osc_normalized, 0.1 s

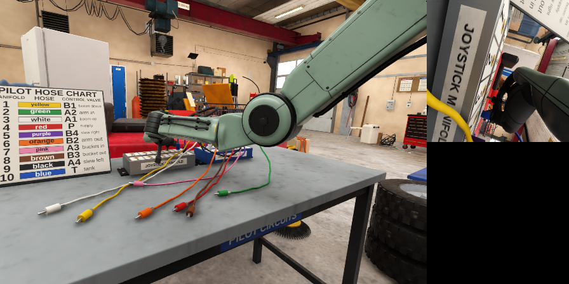R 882 -28 935, 33 -87 -37, 94 33 6, 1, tips 23 41 128, 24 68 131, 8 55 75, -13 52 67. Camera 133 435 1100, 71 -68 -18, -69 -73 4

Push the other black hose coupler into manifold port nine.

[-0.004, 0.002, 0.020, 0.000, 0.000, 0.000, 1.00, 0.000, 0.000, 0.000, 0.000, 0.000, 0.000, 0.000, 0.000, 0.000, 0.000, 0.000, 0.000]
